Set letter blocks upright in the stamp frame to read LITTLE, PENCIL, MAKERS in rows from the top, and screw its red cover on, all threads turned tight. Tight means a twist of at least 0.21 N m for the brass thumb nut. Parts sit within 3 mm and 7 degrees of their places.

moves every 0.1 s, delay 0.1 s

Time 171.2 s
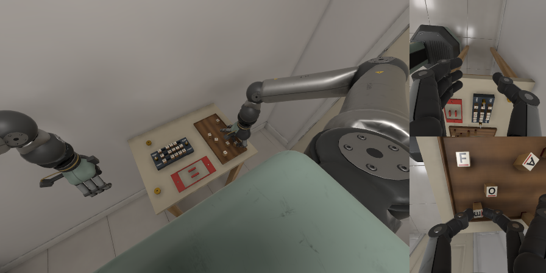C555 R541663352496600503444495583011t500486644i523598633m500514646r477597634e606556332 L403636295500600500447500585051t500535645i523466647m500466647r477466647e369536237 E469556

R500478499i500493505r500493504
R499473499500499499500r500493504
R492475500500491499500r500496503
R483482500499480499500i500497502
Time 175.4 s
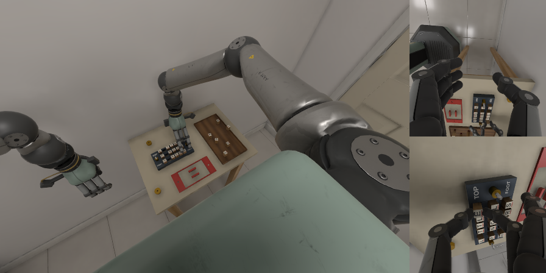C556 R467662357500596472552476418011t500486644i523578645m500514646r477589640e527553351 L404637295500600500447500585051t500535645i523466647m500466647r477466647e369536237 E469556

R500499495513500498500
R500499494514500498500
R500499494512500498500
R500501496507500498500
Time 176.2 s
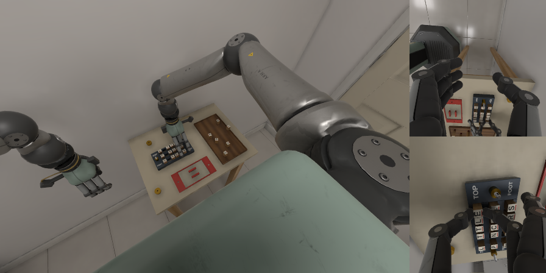C556 R467663355505600493551491415011t500486644i523578645m500514646r477589640e526551350 L404637295500600500447500585051t500535645i523466647m500466647r477466647e369536237 E469556

Rt500508497m500486495
Rt500503499m500495498
Rt500499500m500501500
hold
Rt500499500
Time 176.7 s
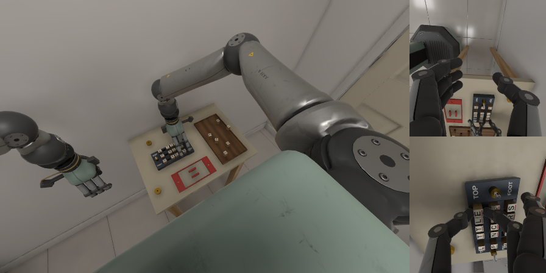C556 R467663355504600493551491415013t500485645i523578645m500516646r477589640e526551350 L404637295500600500447500585051t500535645i523466647m500466647r477466647e369536237 E469556

Rt500499500m500501500
Rt500498500m500502500
hold
Rm500502500
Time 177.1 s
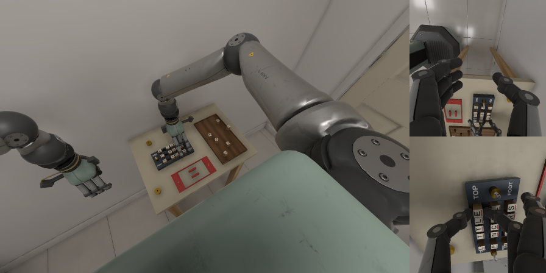C556 R467663355504600493551491415016t500483645i523578645m500516646r477589640e526551350 L404637295500600500447500585051t500535645i523466647m500466647r477466647e369536237 E469556

Rm500502500
R501498499
R501492499m500502500
R503485499500501500500
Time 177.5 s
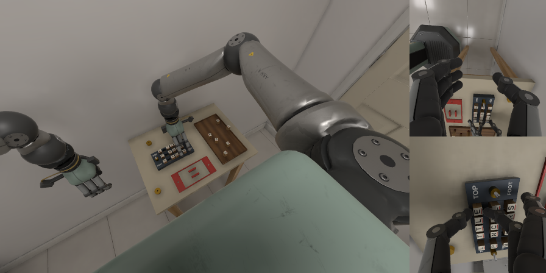C556 R467663355505600493551491415017t500482645i523578645m500517646r477589640e526551350 L404637295500600500447500585051t500535645i523466647m500466647r477466647e369536237 E469556

R512480500501504500500t500499500i500511494m500500501r500506496
R524481500501507500500t500498500i500514492m500500501
R541487502501512500500i500515491r500511492
R555495502501517500500i500513491
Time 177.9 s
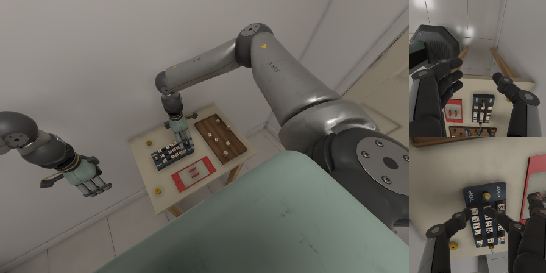C555 R474655356504600493544492411020t500481645i523588640m500518647r477593637e533547352 L404637295500600500447500585051t500535645i523466647m500466647r477466647e369536237 E469556

R562499502500519500500t500499500i500511492r500508494
R562499502500519500500i500508494r500505496
R560499502501519500500
R556500501501518500500i500502498r500501499
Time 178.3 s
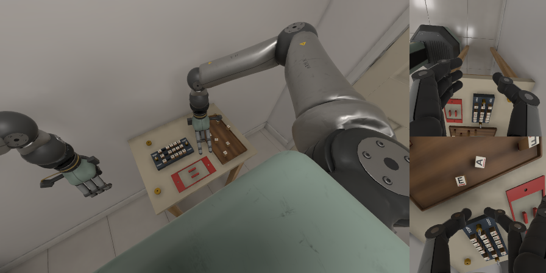C556 R500654357502600493517493402021t500480645i523601630m500518647r477602630e559547353 L404637295500600500447500585051t500535645i523466647m500466647r477466647e369536237 E469556

R543505501500513500500
R527509500500508500500
R512509499500504499500
R503505499i500503497
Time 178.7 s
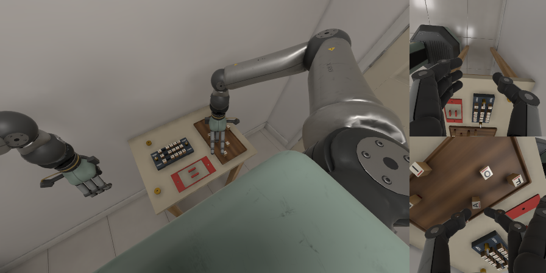C555 R516657357500600494500494400021t500480645i523601631m500518647r477602629e577549349 L403637295500600500447500585051t500535645i523466647m500466647r477466647e368536237 E469556

R499502499
hold
hold
hold
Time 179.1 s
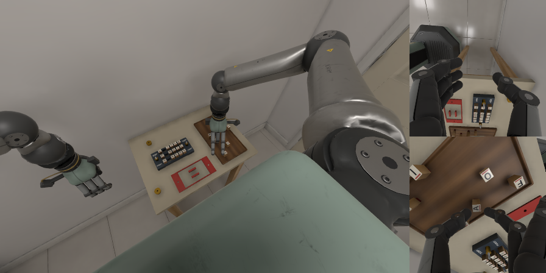C556 R516658357501600494499494400021t500480645i523601631m500518647r477602629e578549349 L404637295500600500447500585051t500535645i523466647m500466647r477466647e369536237 E469556

hold
hold
hold
R499499499
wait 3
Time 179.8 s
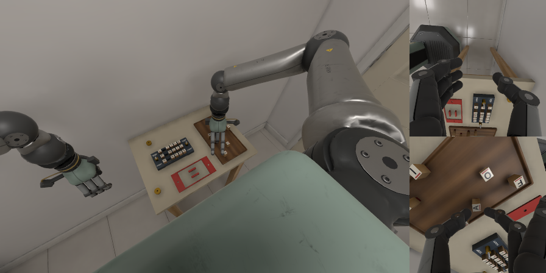C556 R516658357501600494499494400021t500480645i523601631m500518647r477602629e577549349 L403637295500600500447500585051t500535645i523466647m500466647r477466647e369536237 E469556

R500506499
R501512500e493503503
R501511500
R500506500
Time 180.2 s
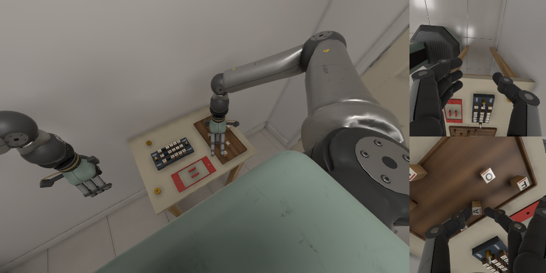C556 R516661357501600494499494400021t500480645i523601631m500518647r477602629e576550349 L403636295500600500447500585051t500535645i523466647m500466647r477466647e369536237 E469556

R500503498
hold
hold
R500499499
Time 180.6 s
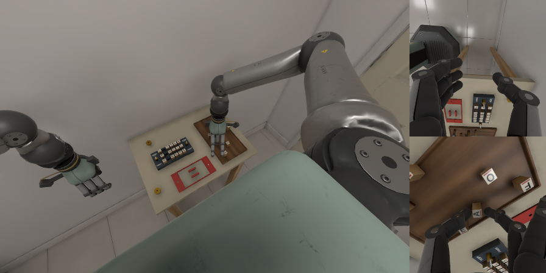C556 R516663357501600494499494400021t500480645i523601631m500518647r477602629e576550349 L403636295500600500447500585051t500535645i523466647m500466647r477466647e369536237 E469556

Rt500501500i500502498m500498500
Rt500505500m500495500
Rm500495500
Rm500495500
Rt500500501m500499500
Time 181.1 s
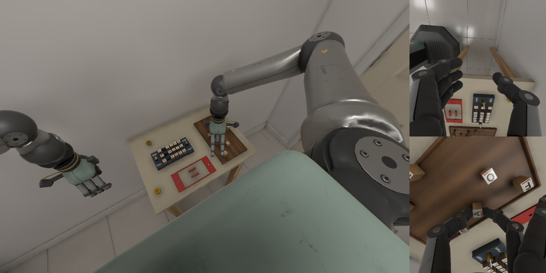C556 R516663357501600494499494400015t500483645i523600632m500515647r477602629e576550349 L403636295500600500447500585051t500535645i523466647m500466647r477466647e369536237 E469556

Rt500504498i500502498m500492497r500498501
Rt500509496i500499501m500485493r500495504
Rt500513494i500495504m500481491r500494505
R500498499i500493505r500494505
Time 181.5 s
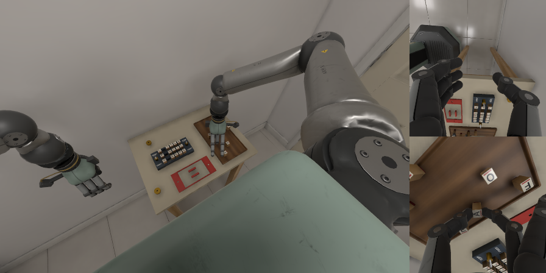C556 R516663357501600494499494400011t500484644i523599633m500513646r477599632e576550349 L403636295500600500447500585051t500535645i523466647m500466647r477466647e369536237 E469556

R500492499i500493505r500494505
R500485499i500493505r500493505
R500478499i500493504r500493504
R499473499i500494504r500493504
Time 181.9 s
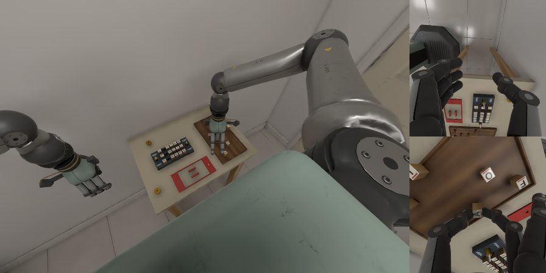C556 R516658357501600494499494400010t500485644i523590639m500513646r477592638e577549349 L404636295500600500447500585051t500535645i523466647m500466647r477466647e369536237 E469556

R490476495499497501500i500495503r500493504
R479483490498494501500i500495503r500493504
R462491484496490501500i500497501r500493504
R449497478495487501500e452498513
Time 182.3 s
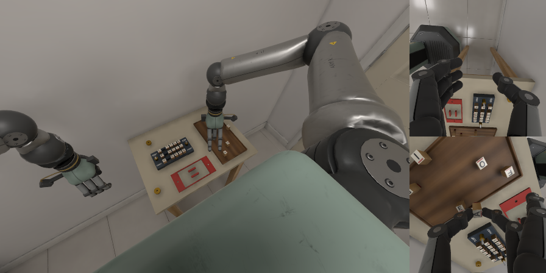C555 R509650355500600492506492400010t500485644i523583643m500513646r477583643e575545350 L403636295500600500447500585051t500535645i523466647m500466647r477466647e369536237 E469556

R444500475495485502500i500498501r500496502e445499510
R442499475495484503500i500496502
R444499475494485503500
R444499475494485504500
